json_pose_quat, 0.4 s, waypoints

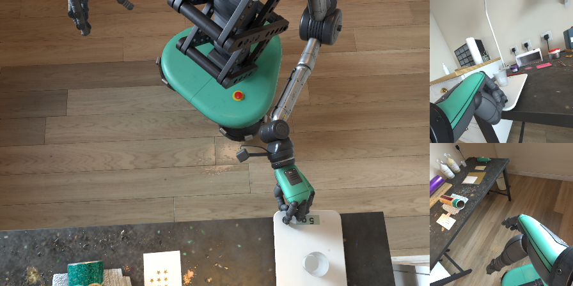R 410 -13 274, 11 72 -68, 81 -47 -36, 96, tips 15 -12 123, 21 106 124, 4 106 125, -13 107 122, -28 104 102. L 435 570 28, 50 46 -74, -16 -79 -60, 0, tips 21 -44 80, 18 -48 125, 6 -44 74, -10 -40 66, -22 -38 60. Camera 609 482 985, -20 -18 -96, -67 74 0
{"right": {"position": [0.410, -0.013, 0.274], "rotation": [0.329, -0.826, -0.397, -0.226], "gripper": 0.096, "thumb": [0.015, -0.012, 0.123], "index": [0.021, 0.106, 0.124], "middle": [0.004, 0.106, 0.125], "ring": [-0.013, 0.107, 0.122], "little": [-0.028, 0.104, 0.102]}, "left": {"position": [0.435, 0.570, 0.028], "rotation": [0.287, -0.918, 0.158, -0.223], "gripper": 0.000, "thumb": [0.021, -0.044, 0.080], "index": [0.018, -0.048, 0.125], "middle": [0.006, -0.044, 0.074], "ring": [-0.010, -0.040, 0.066], "little": [-0.022, -0.038, 0.060]}}

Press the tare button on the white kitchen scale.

{"left": {"position": [0.435, 0.569, 0.026], "rotation": [0.286, -0.918, 0.158, -0.223], "index": [0.017, -0.047, 0.124], "middle": [0.006, -0.043, 0.074], "little": [-0.023, -0.038, 0.061]}}
